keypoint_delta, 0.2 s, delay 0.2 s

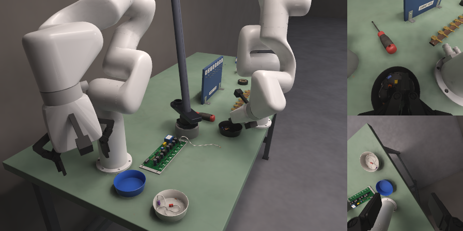R -202 367 486, 13 99 -3, -85 9 -52, 89. L 255 538 982, -29 64 71, 93 0 38, 0. Camera 594, 0 47 89, 100 0 0

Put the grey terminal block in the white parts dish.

R500500500 L500457498504499501496499498
